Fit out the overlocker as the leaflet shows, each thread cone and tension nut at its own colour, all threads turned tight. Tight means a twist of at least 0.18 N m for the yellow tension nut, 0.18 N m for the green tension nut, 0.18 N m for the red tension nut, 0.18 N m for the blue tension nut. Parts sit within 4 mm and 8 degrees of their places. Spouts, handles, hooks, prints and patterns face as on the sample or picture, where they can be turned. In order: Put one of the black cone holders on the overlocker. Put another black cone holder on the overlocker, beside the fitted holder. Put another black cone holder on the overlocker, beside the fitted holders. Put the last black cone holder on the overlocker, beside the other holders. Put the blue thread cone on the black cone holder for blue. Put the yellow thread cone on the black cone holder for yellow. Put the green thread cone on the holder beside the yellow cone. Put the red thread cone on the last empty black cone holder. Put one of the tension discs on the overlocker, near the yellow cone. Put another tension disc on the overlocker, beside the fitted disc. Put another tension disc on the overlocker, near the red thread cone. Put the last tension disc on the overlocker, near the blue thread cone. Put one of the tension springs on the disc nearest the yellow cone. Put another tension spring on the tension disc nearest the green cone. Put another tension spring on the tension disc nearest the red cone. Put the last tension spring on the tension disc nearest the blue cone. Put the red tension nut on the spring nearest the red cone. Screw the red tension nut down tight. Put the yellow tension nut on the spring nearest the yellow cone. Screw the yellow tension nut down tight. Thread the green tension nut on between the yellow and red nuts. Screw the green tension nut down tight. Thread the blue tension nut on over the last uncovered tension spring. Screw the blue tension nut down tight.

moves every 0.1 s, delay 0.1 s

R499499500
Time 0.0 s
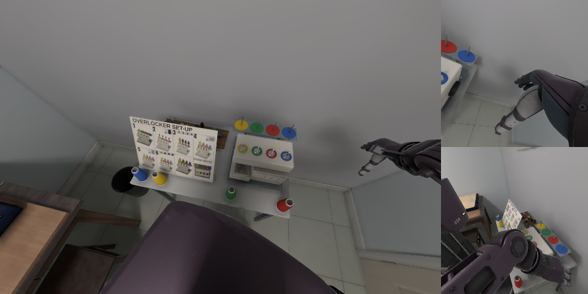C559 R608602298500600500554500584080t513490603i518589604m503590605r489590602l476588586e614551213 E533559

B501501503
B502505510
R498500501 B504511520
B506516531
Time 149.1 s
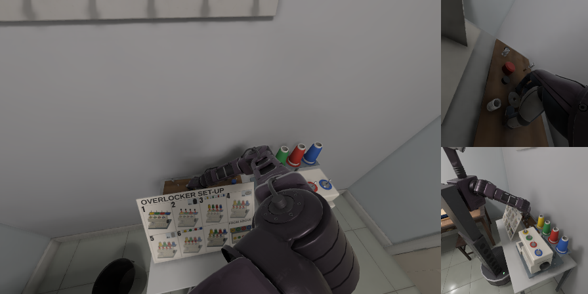C546 R465689345497600501405497532022t514515590i513563592m506537562r491534555l482533550e534598325 E455546

Rt501504500i501495500
Rt501505500i501495500
Rt500504500i500495500
Ri501495500
Rt500502500i501495500
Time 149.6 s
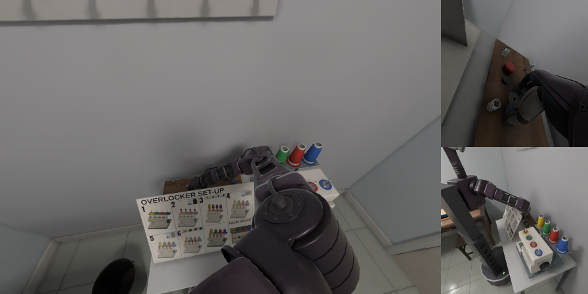C546 R465689345497600501405497532015t514520591i514558592m506537562r491534555l482533550e534598325 E455546

Rt500500499i500498499
Rt500501499i500498498m500500497r500500498l500500498
R500501499t500503499i500496498
Rt500504499r500500497
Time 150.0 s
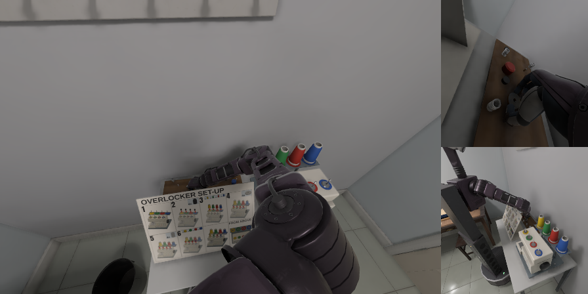C546 R465689345497600501405497532015t514519590i514557591m506537560r491534554l482533549e534598325 E455546

Rt500503499m500500497l501500498
Rr500500498
Rr500501498l500501498
Rt501503499m500500499
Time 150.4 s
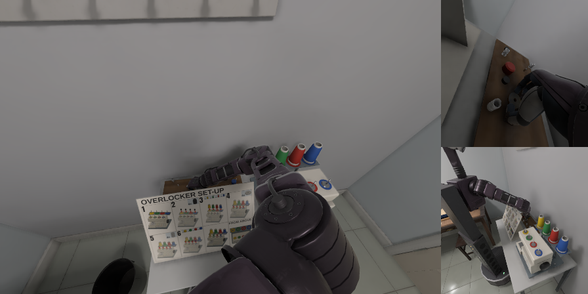C546 R465689345497600501405497532014t514520591i514557592m506537557r491534551l482533546e533598325 E455546

Ri501495499m500500499
Rt500504499m500500498r500501498l500501499
hold
hold
R500500499l501500499
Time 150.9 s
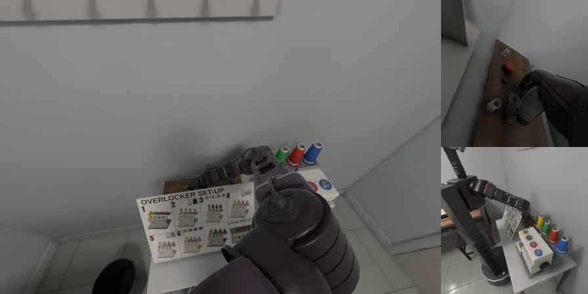C546 R465689345497600501405497532014t514520591i515557592m506537555r491535549l482535545e533598325 E455546

hold
R499499499
R500496499t500502499
R502488500i500496499m500500501l500500501
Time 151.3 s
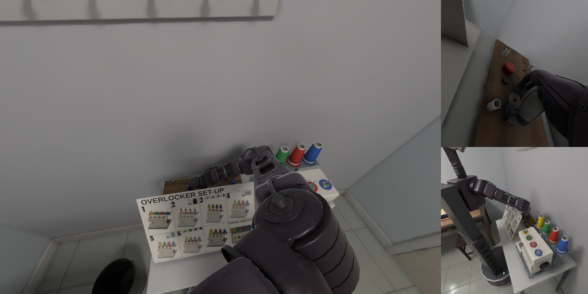C546 R466688344497600501405497532014t514520591i515556592m506537555r491535549l482534544e534598325 E455546

R506478501501500501500r500500501
R512464502
R519452502
R523445503499501500500
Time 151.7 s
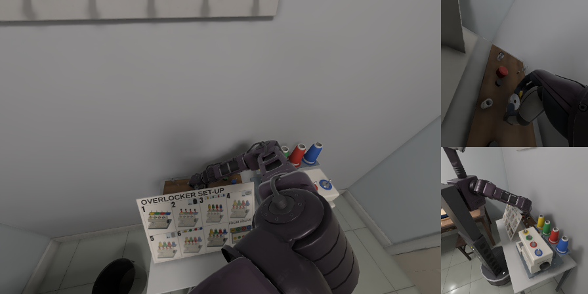C546 R471674346496600502406496533013t514520591i514556592m506537556r492535550l482534545e543590328 E455546

R526444503499501500500
R529446503499502500500
R532447504499502500500t500503498
R537452505499504501500i501496498
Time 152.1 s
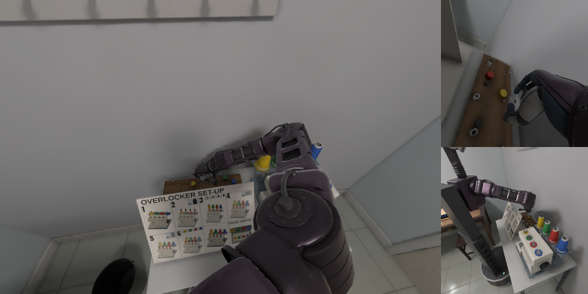C546 R480656347496600501406496535013t514521591i514556592m506537556r492535550l482534545e557574329 E455546

R542457506499506501500t500504499i501494498
R550468503499508501500t500504499m500500499r500500499l500500499
R555479499499509501500
R558486492500510501500
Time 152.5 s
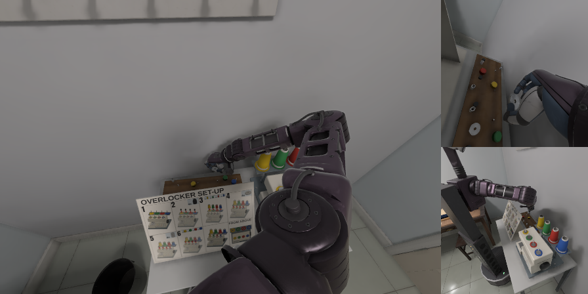C546 R498643349495600501410495544013t514521591i514556593m506537556r492535550l482534545e573561321 E455546

R557490486500509501500
R556490480499508500500t500503499i501495498
R556489477499507500500m500500501r500500501l501500501
R555487475499506500500
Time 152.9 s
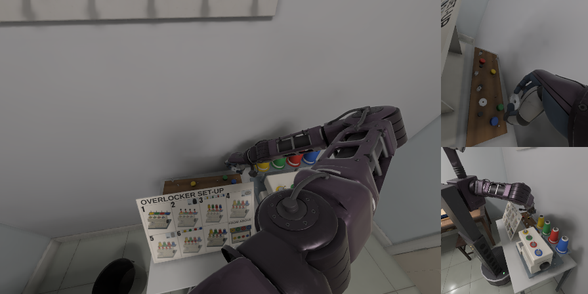C546 R522638342494600501416494554013t514521591i515556593m506537556r492535550l482534545e586551308 E455546

R554485475500506500500t500503498l501499501
R553484475499506500500
R553484475499506500500
R553483476499506500500t500504498
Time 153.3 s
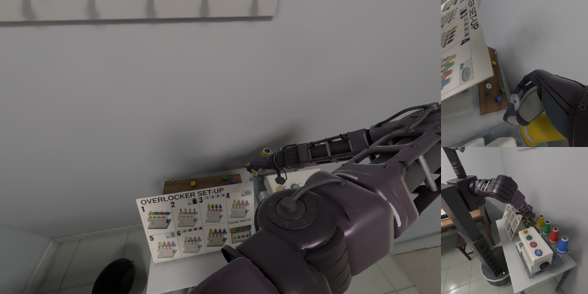C546 R540633334493600501420494560013t515521591i515556593m506537556r492535550l482534546e593539292 E455546

R553482478499506500500i501494497r500500499l500501499e499461473
R554481482499507500500m500500499e494462480
R555482488499509500500
R557486493498510500500t500503498i500495498
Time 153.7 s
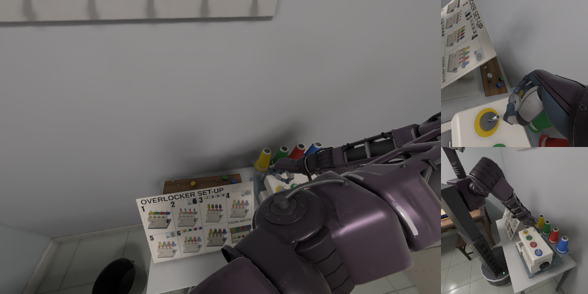C546 R561626327493600501426494567013t515521591i515556592m506537556r492535549l482535545e592525283 E455546

R559492496498511500500
R558500497498511500500m500500501r500500501l500499501
R556507496499510500500
R545512495499508500500
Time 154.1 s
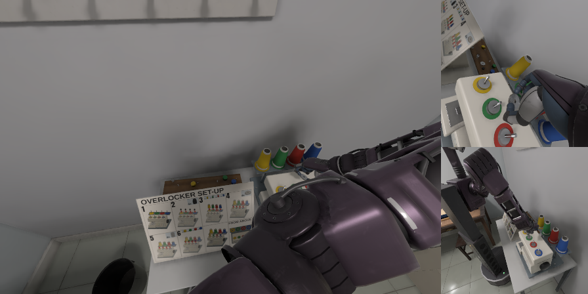C546 R584625325492600500436495577013t515521591i514556593m506537556r492535550l482534545e591523282 E455546

R533513496500505499500
R517508498500503499500
hold
R499500500
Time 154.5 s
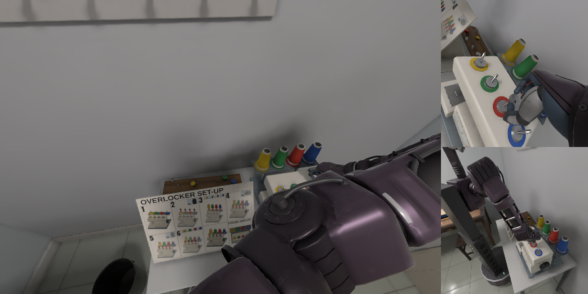C546 R593628324492600500440496580013t515521591i514556593m506537556r492535550l482534546e593527282 E455546

hold
hold
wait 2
R497500500
hold
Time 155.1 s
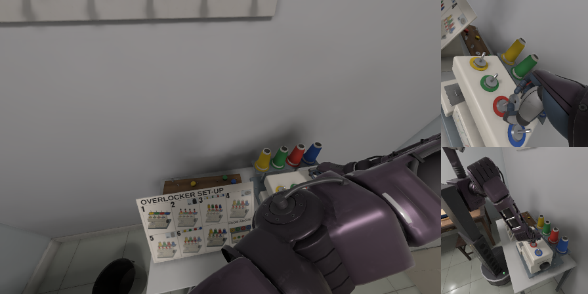C546 R593628324493600500440496580013t515521591i514556593m506537556r492535550l482534546e593527282 E455546

hold
hold
R497499500502500495500
R496500500505500489500
R495500500508500486500
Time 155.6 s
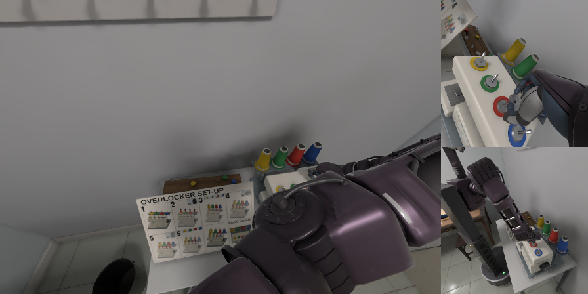C546 R592629324496600501440497580013t515521591i514556593m506537556r492535550l482534546e593527280 E455546

R495500499508500485500
R496500499508500486500
R496500500507500486500
R497501500505500491500
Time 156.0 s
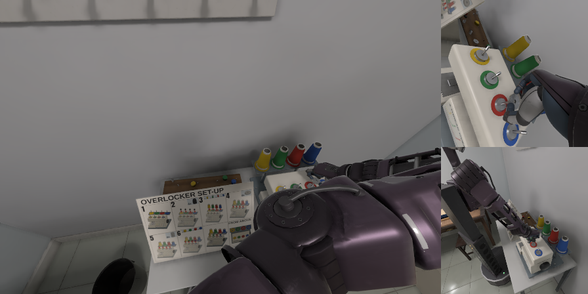C546 R592629325515598512440500580013t515521591i514556593m506537556r492535550l482534546e597530266 E455546

R497501500
R498502500
R498502501
R499503501
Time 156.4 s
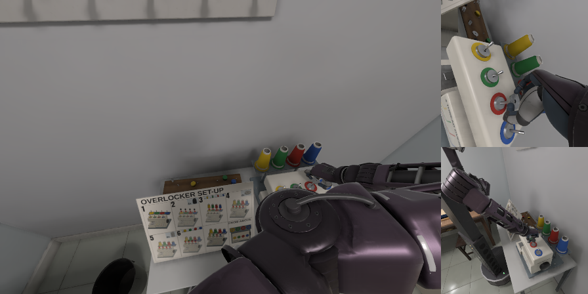C546 R592630325520597515440501580013t515521591i514556593m506537556r492535550l482534546e598532263 E455546

R499503500
Rt499502499i501495498m500500501
hold
hold
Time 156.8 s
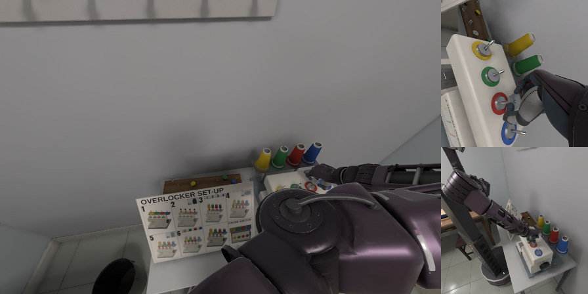C546 R592631325520597515440501580013t515521591i514556592m506537557r492535550l482534546e598533263 E455546

R498501500496500505500
R499502501492500510500
R500503502490500513500
R500504502490500513500
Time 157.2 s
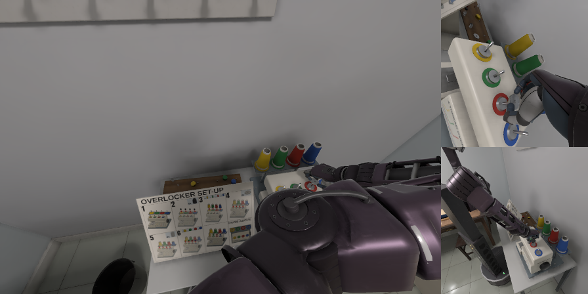C546 R592631325512599508440501580013t514521591i514556592m506537557r492535550l482534546e596529275 E455546

R500504501490500514500
R501504501489500514500
R501504501488501515500
R500504501488501515500
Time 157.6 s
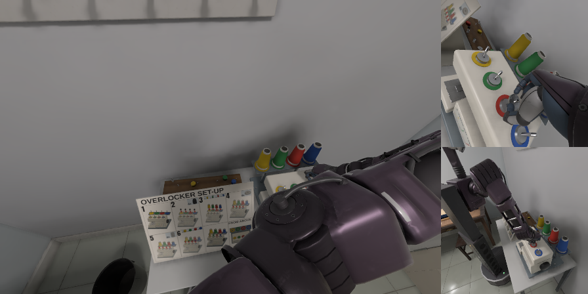C546 R592633325494600495440501580013t515520591i515556592m506537557r492535550l482534546e592530289 E455546

R500504501489500514500
R500504501491500512500
R499504500495500507500
R498505500
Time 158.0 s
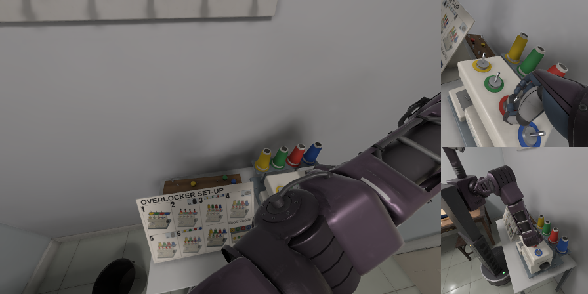C546 R592634324477595481440501580013t515520591i515556592m506537557r492535550l482534546e590537297 E455546

R498505500
R499505500
R499506500t500503499i500498500
R498507501t500503499
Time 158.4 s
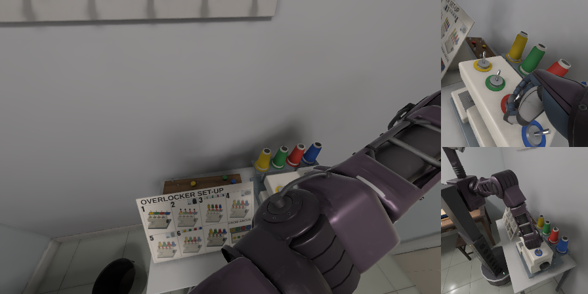C546 R592636325476595481440501580010t514521591i515551591m506537557r492535550l482534546e590539298 E455546

R498505501t500504499i500498500
Rm500500499
Rt499504498i500498499r500500499
R498499501m500500498l500501499
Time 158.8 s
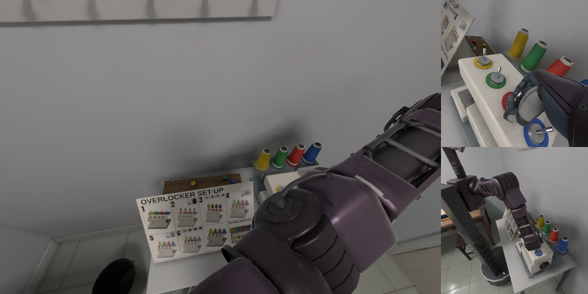C546 R592638325476595481440501580007t516523591i515549591m506537557r492535550l482534546e590540298 E455546

hold
Rr500501499
hold
hold
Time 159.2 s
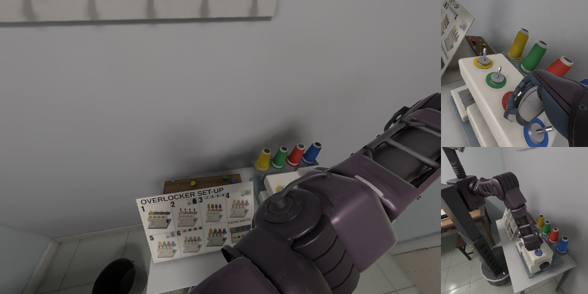C546 R592638324476595481440501580006t516524591i516548590m506537555r492535549l482534545e590540298 E455546

hold
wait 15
R498500500
hold
hold
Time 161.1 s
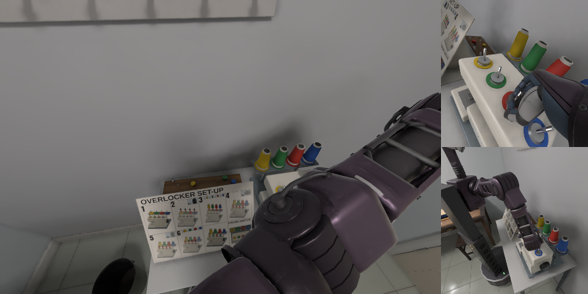C546 R592638324476595481440501580005t516525591i516548590m506537555r492536549l482535545e590540298 E455546

R498499501
hold
R498500500
R498500500
